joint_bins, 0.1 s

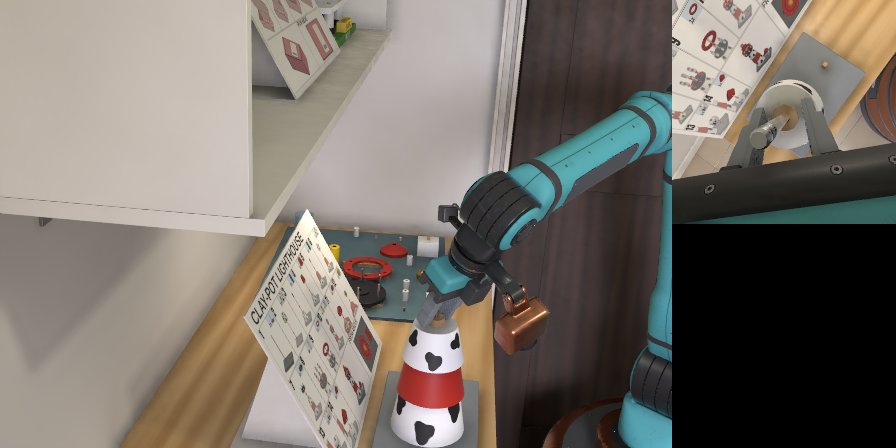R joints -76 8 92 -27 84 -80, 320 622 977, 43 -15 -89, -34 -94 -1, 35. Camera -151 1630 1557, 51 -78 -37, -83 -56 3

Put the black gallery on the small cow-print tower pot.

128 128 123 128 132 126 82
